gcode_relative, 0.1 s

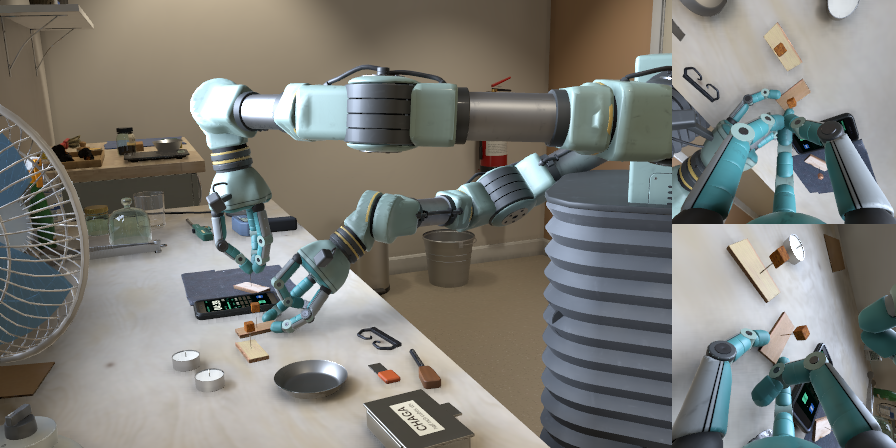R 604 321 25, 55 61 -57, 83 -36 41, 32, tips 0 -27 148, -18 -10 95, -22 11 151. L 613 343 113, -14 -3 -99, 69 72 -12, 0, tips 0 8 146, 6 -4 147, -7 -3 147. Camera 17 1154 407, 47 -85 -23, -88 -47 -4

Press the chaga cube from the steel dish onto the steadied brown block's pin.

T1 G91 G1 X-2.4 Y-3.5 Z8.2 A0.0 B0.0 C0.0 S41.3
T1 M100 (middle) -2.2 2.0 0.3
T2 G91 G1 X-2.4 Y4.5 Z8.1 A0.3 B-2.2 C0.0 S29.8
T2 M100 (thumb) 0.0 15.0 1.0
T2 M100 (index) 15.0 -9.0 1.8
T2 M100 (middle) -14.1 -7.9 1.9
